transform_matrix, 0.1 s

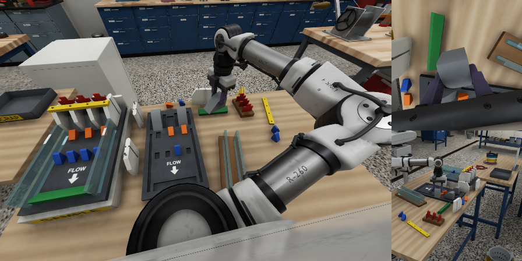R 680 -191 150, 1 0 -100, -92 -39 -1, 44. Base. Head -10 52. Camera 244 -14 509, 61 -11 -78, -18 -98 0
matrix: 0.385 -0.923 0.009 0.680 -0.923 -0.385 0.004 -0.191 0.000 -0.010 -1.000 0.150; gripper: 0.044
base: 0.000 0.000 0.000
head: -0.182 0.899

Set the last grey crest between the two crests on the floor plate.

matrix: 0.678 -0.735 0.007 0.690 -0.735 -0.678 0.006 -0.126 0.000 -0.010 -1.000 0.151; gripper: 0.034
